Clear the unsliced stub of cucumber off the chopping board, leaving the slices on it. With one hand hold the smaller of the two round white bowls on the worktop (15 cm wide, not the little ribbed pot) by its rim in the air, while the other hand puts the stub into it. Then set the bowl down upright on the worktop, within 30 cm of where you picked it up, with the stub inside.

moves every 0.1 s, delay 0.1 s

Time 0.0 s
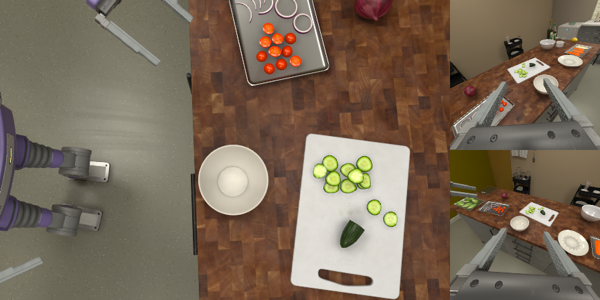C582 R439666224576550541544507410080e306653254 L477681322576537447442503419080e338647308

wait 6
R505502500 L501502499500500501500
R511506500 L503504497500500503500
R520511501500500499500 L506507495500499505500
R529514501500499498500 L509510493501499507500
R537518501500499498500 L511513490501499508500
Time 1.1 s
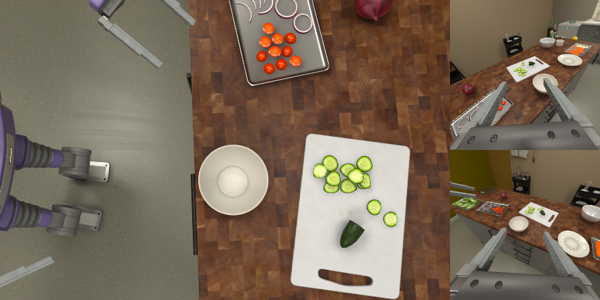C582 R444668224577549541544506410080e308652251 L478683321575540447442500418080e338646309

R542522501501500498500 L513515489501498509500
R545524501501500498500 L513517488500498510500
R546524501500499498500 L513517488500499510500
R547524502 L514518488501499509500
R547525502500500498500 L514518488501499509493
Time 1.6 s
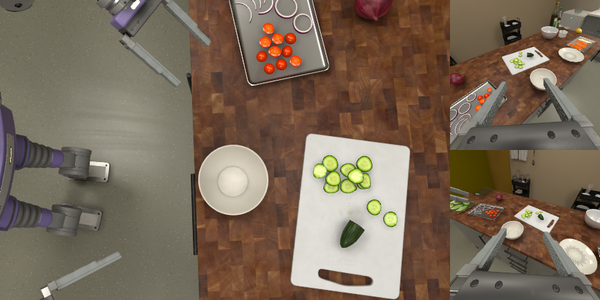C582 R466680226578546543546505411080e321647238 L485691315568553449445491417080e345646313

R546525502500500498500 L513518487501498509500
R545525502500499498496 L513519487501498510487
R546525502500499498500 L512519488500499510500
R546525503500500498497 L513519488500499509480
R546526503500500498500 L513519488501498509500
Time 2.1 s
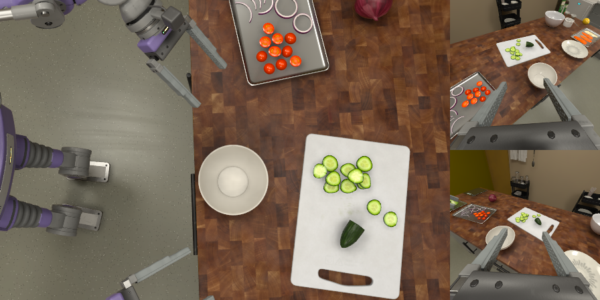C582 R492694227579543544547504412076e345647229 L492701309559565452450483415080e355647317

R545526503500499498500 L511519488501499509480
R545526503500499498500 L511519488500499510500
R545526504500500498496 L511519488500499510494
R546527504501500498500 L511520489501498509500
R545528505 L510521489501498509493
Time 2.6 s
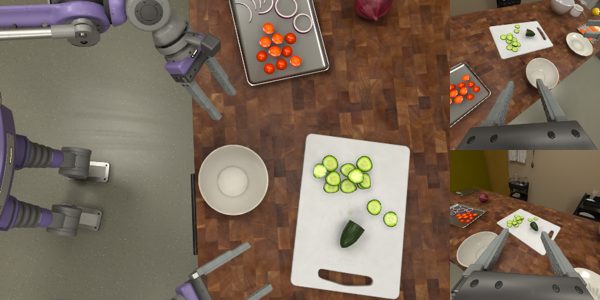C582 R517708230580540545548502412071e369654223 L499712302547575453456475414049e367649318

R544528505500500498500 L509521488501499509500
R544528506500499498497 L509521489500499510494
R543529507500499498500 L508521490500499510500
R542529507500500498500 L507521490501499509500
R538528508500500498500 L505519491501498509500
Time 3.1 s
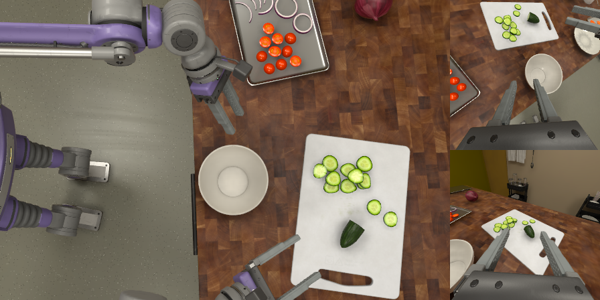C582 R539722233580537547550502413068e393671221 L504722297536582455462469413036e380654318

R534526509500500498500 L503517493501498509500
R528523508500499498500 L502515494500499509500
R522520507500499498500 L501513496500499508500
R516516506 L500509497500499506500
R510511505500500499500 L500506498500499504500
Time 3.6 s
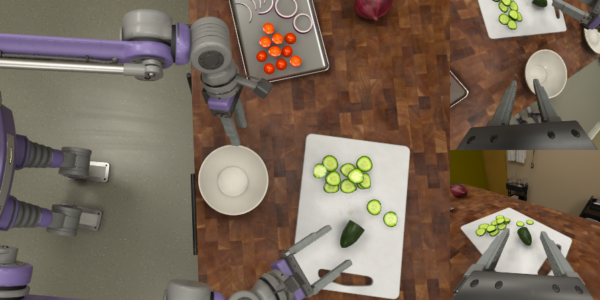C582 R559738238581534548551500414068e408691221 L506733293521588457471463411036e390660317

R505506503 L500503499500500503500
R503503501 L500502499
hold
hold
hold
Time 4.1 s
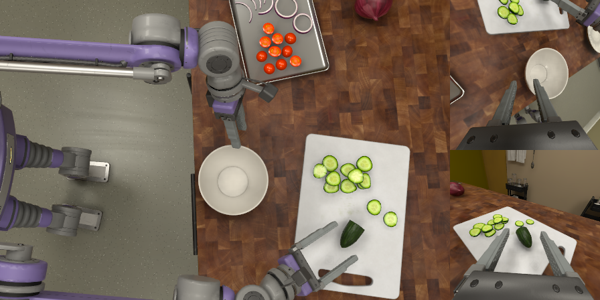C582 R562741240581533548551500414068e410696221 L506735292518588457473462411036e392661317

R503504502 L501505498
R507510504 L503512495
R511515507 L504519491
R514517508 L505522489
R515517508 L505522489
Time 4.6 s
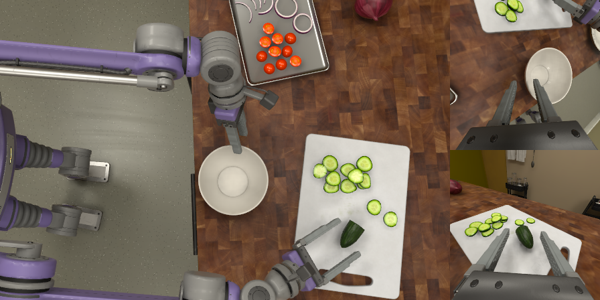C582 R564745241581533548551500414068e412701222 L507739290518588457473462411036e394662317

R514515507501500499495 L505520490500500500485
R511511506 L503516492
R508506505500501500495 L502510495
R503502503500501500495
R500501501500500500500 L500501500
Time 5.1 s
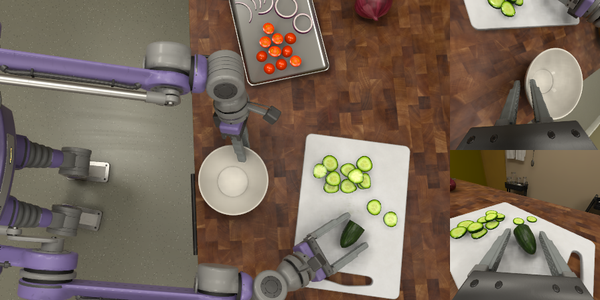C582 R571752245582533548551500414062e417717223 L509749285518588457473462411021e398665315

R500500499
R500500499500500500495 L500500500501500500479
hold
R500500500500500500495
L499499500499500500500
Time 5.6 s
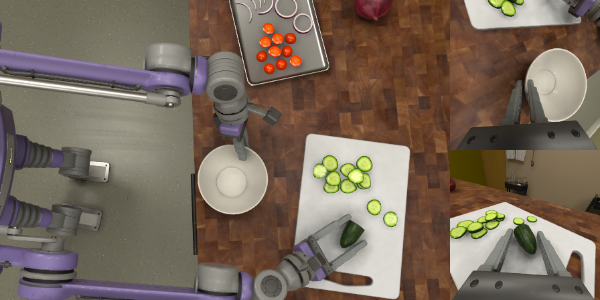C582 R571752245582533548550500414048e417718223 L509749285518589458473463411012e398666315

R500500500500500500495
hold
R500500500500500500495
L500499500
R500500500500500500495
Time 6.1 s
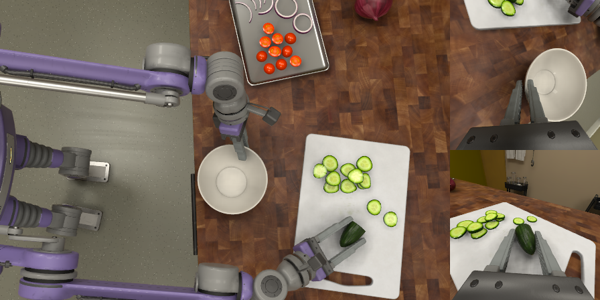C582 R571752245582533548550500414042e417718223 L509749285518589458473463411012e398665315

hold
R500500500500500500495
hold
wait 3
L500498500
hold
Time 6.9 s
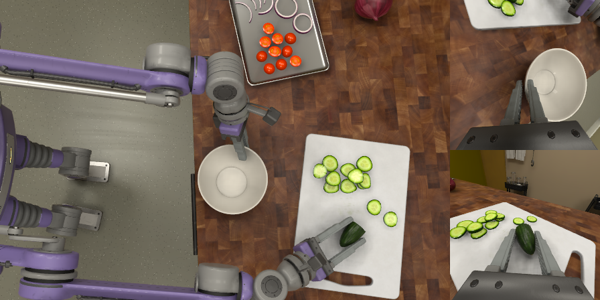C582 R571752245582533548550500414040e417718223 L509749285518589458473463411012e398666315

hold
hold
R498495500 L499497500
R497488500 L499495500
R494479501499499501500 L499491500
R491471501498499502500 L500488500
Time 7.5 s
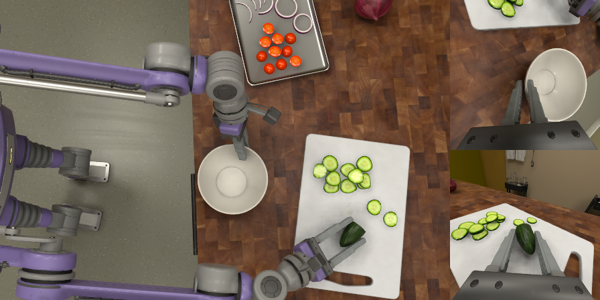C582 R571750245582533548550500414040e416715223 L509749285518589458473463411012e398665315

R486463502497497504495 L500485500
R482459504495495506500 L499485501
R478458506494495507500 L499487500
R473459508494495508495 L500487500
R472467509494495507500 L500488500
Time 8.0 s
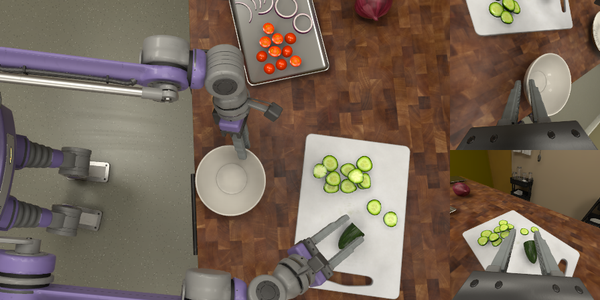C582 R562730247575543550556498417039e412699224 L509741285518589457473463411017e396664315

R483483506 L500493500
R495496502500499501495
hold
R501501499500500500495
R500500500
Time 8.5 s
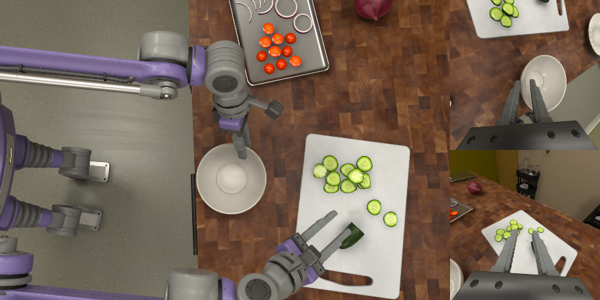C582 R555721249570550551560498420031e407690225 L509738285518589457473463411017e396664315

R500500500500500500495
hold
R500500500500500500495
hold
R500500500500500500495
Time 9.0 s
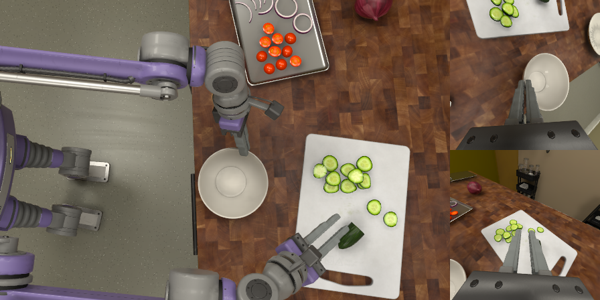C582 R555721249570550551560498420016e407690225 L509738285518589457473463411003e396664315

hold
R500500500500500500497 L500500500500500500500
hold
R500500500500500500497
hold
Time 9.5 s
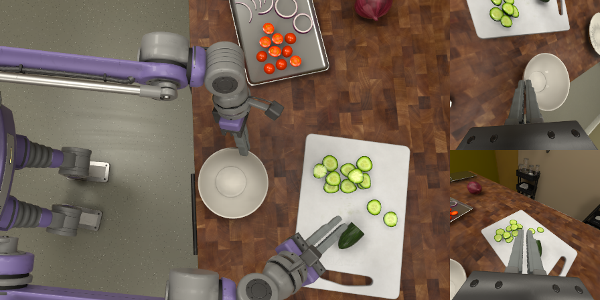C582 R555721249570550550560498420006e407690225 L509738285518589458473463411003e396664315

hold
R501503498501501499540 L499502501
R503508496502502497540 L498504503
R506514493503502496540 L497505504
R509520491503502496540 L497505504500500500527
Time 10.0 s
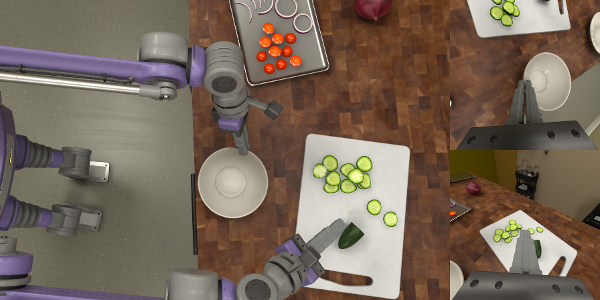C582 R556723248572548550558498419000e407689224 L509739286518589458473463411003e395663315

R511525489503503496540 L498503503
R512528489503503496534 L499502502
R512529491504503496500 L500503500
R513529492504503496500 L500505499
R514529495503503496500 L500508498499500501500
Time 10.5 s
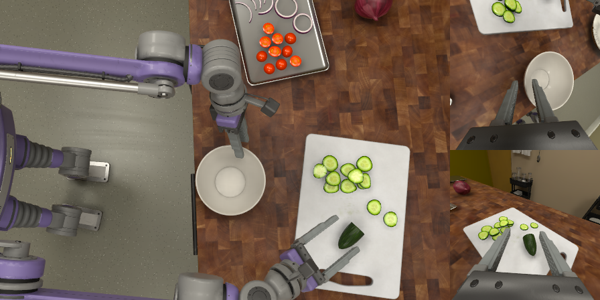C582 R561735243577540550555499416063e410696222 L508741287518589458473463411030e395663316

R514527498503503497500 L500511497
R514523501502502498500 L500513497
R513518504501501498495 L500513497500500500491
R511512505 L500510497
R507506504 L500507498
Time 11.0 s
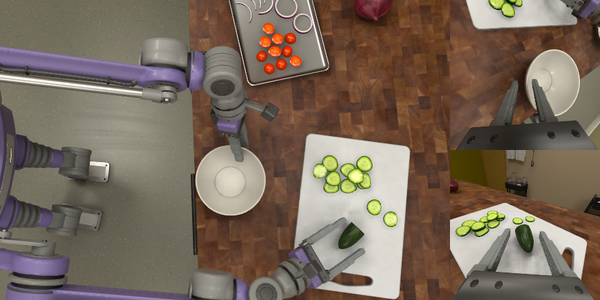C582 R569750243581533548551500414063e416712222 L508747286518589457473462411030e397664316

R503502502500500500495
hold
L500500500
R500500500500500500495 L500500500500500500479
hold
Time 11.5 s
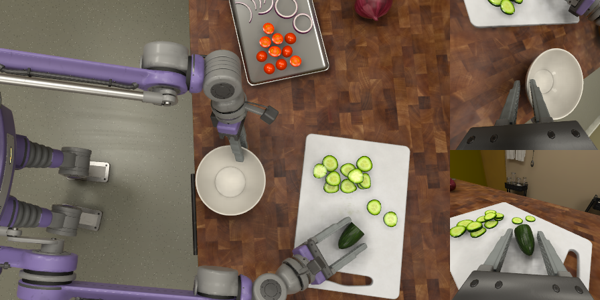C582 R571752244582532548551500414053e417717223 L508749285518589457473462411021e397665315

R500500500500500500495
hold
R500500500500500500495
hold
R500500500500500500495
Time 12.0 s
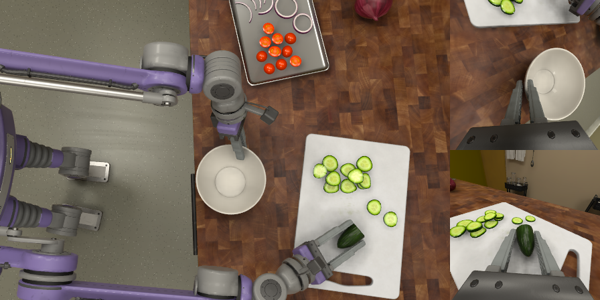C582 R571752244582532548551500414039e417718223 L508749285518589457473463411011e397665315

hold
hold
hold
R499495500500500500495 L500498500
R497489500 L500495500
R494479501499499501500 L500491500
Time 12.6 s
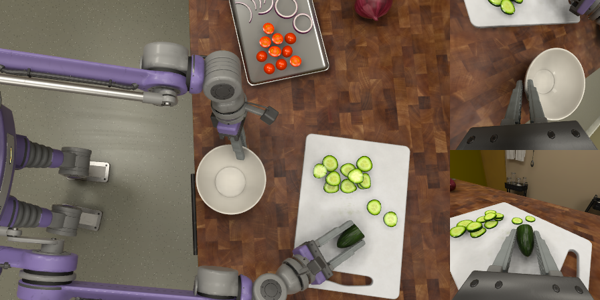C582 R571751244582532548551500414036e417717223 L508749285518589458473463411011e397665315

R490470501498499502505 L499488500
R486463502497497504500 L499485500
R482459504495496506500 L499485500
R477458506494495507500 L500485500
R472458510494494508500 L500485500
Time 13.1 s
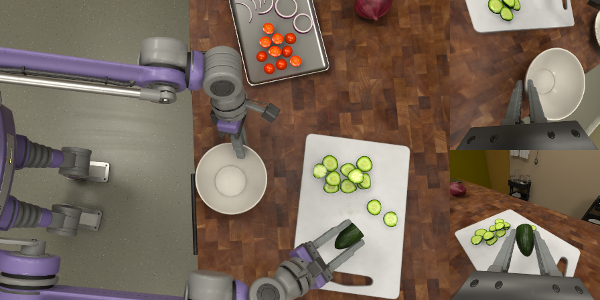C582 R565734244578540549554499416036e413702223 L508743285518589458473463411011e396664315

R466462512494494508500 L500485500
R462467514494494508500 L499485500
R458474517494495508500 L499485500498500500500
R455479519493495508500 L499485500
R452486521493494508500 L500487501
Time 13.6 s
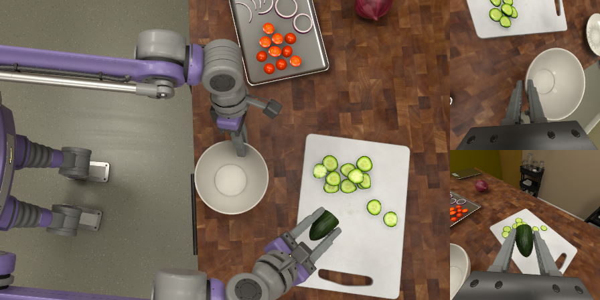C582 R546715251566556551562498422036e401680226 L508735285518589457473462411011e394662315

R451490522494494508500 L500489500
R451495522494494508500 L500492500
R451499522493494508500 L500494500
R453501521493494508500 L500496500
R456503520494494508500
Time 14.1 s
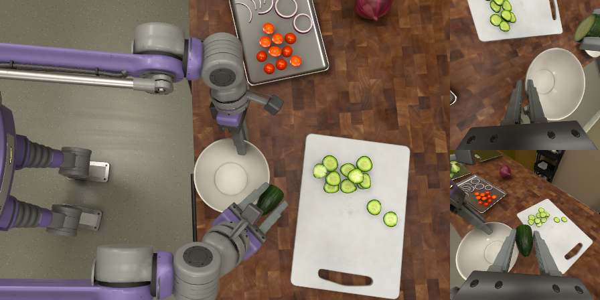C582 R519711262551571549571497429036e383662230 L508730285518588457473462411011e394662316

R463504517495495508500
R472504512495496507500
R482502508496497505500
R490501505498498503500
R496500502499499502500
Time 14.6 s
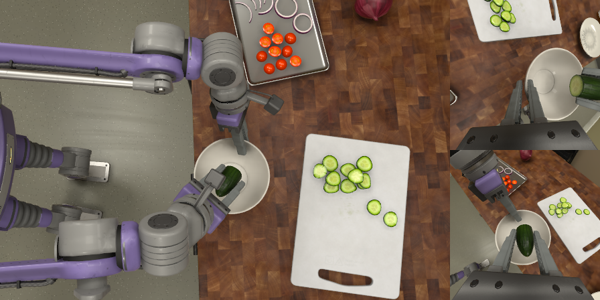C582 R501712270538581545576499436036e374656232 L508730285518588457473462411011e394662316

hold
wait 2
R500500500
hold
L499500500
hold
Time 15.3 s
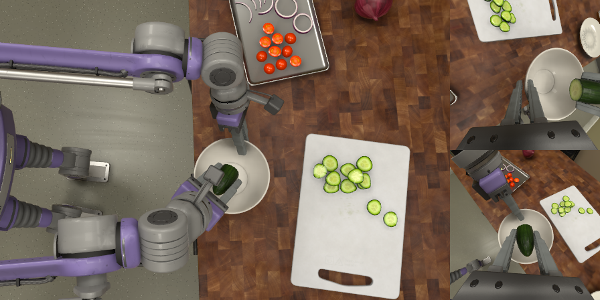C582 R500712270536582544577500436036e374657232 L508730285518588457473462411011e394662316

hold
hold
R500505501 L500499499
R501512502
R503518503 L500499500
R504523504
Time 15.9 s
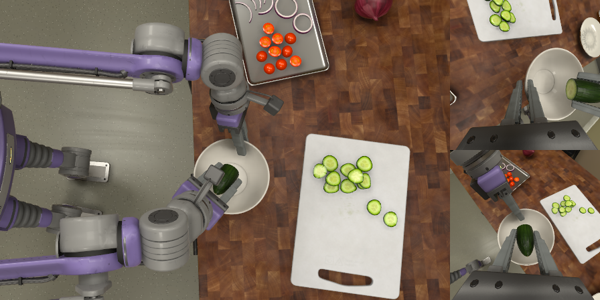C582 R501715271536582544577500436036e374657232 L508730285518588457473462411011e393662315

R504525505
R503525504
R503522503
R502519503
R502513502
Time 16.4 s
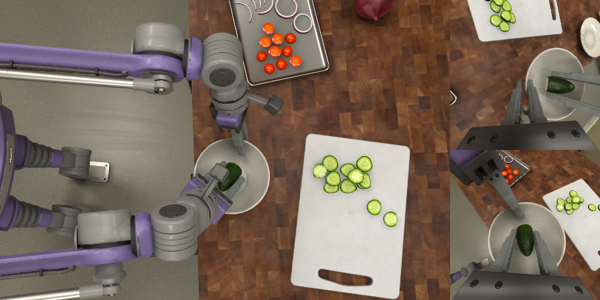C582 R503728273536582544577500436036e378659233 L508730285518588457473462411011e394662316

R501508501500500500513
R500504501
hold
hold
hold
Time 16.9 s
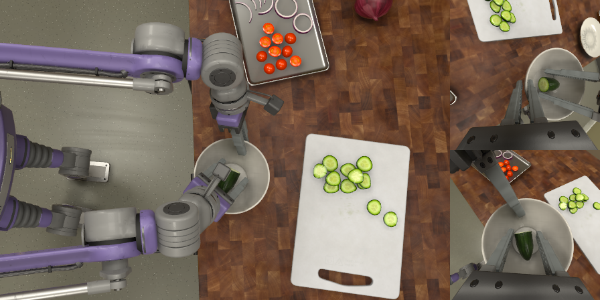C582 R503732274536582544577500436049e379660233 L508730285518588457473462411011e394662316

hold
hold
hold
hold
R499493498 L500501500
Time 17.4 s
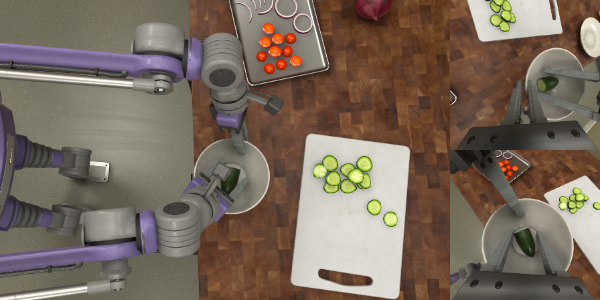C582 R503732274536582544577500436049e379660233 L508730285518588457473462411011e393662315

R497485496 L500505500
R494475494 L499510500
R492468491 L499514500
R490464488 L499517500
R488464487500500500510 L500520500
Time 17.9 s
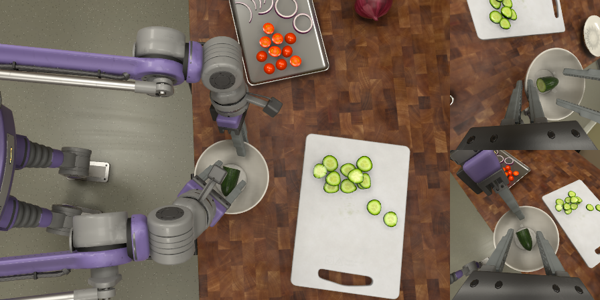C582 R502724272536582544577500436049e375657232 L508734285518588457473462411011e394662315

R487465485 L500520500
R486466484500500499521 L499519500
R485470483 L499517500
R485475484500500500510 L500514500
R489483487 L500509500
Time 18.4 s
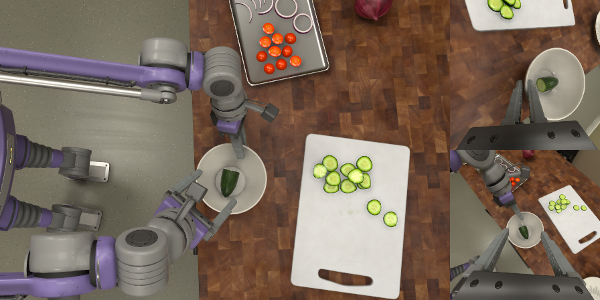C582 R495705264537582544577500436070e367653230 L508745285518588457473462411011e396664315

R493490491 L500506499500500501517
R496495496
L499500500500500500500
R500500500 L500501501
hold
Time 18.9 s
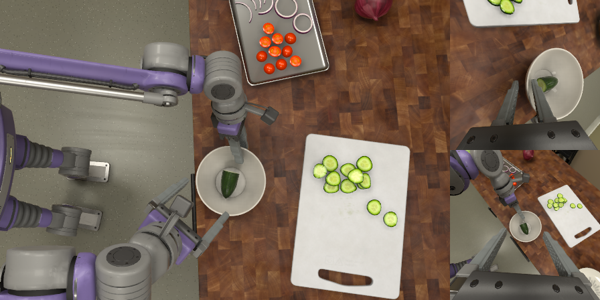C582 R490698258537582544577500436080e364652229 L508749285518589457473462411028e397665315

hold
hold
L499493503
L497485507
L495477511
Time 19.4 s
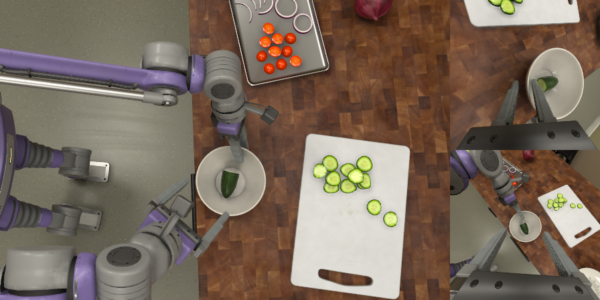C582 R490698258537582544577500436080e364652229 L508748285518589457473462411028e397665315

L495471513500500500506
L495467513
L495466513500500500529
L495467512
L496468510500500500532
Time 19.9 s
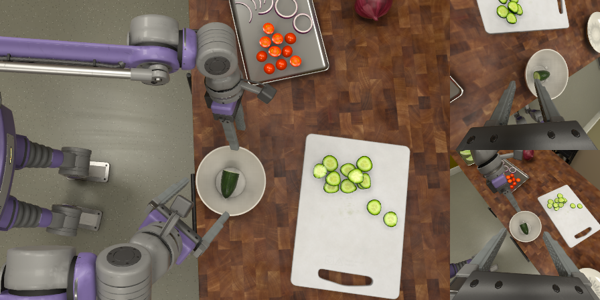C582 R490698258537582544577500436080e364652229 L505734291518589457473462411040e391660317

L497475508
L498483505
L499492502
hold
L500500500
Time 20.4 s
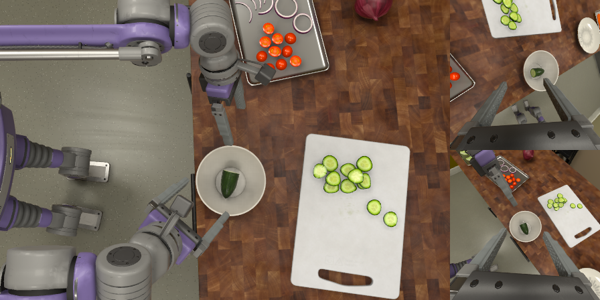C582 R490698258537582544577500436080e364652229 L504721296518589457473462411080e389659318

hold
hold
hold
hold
hold
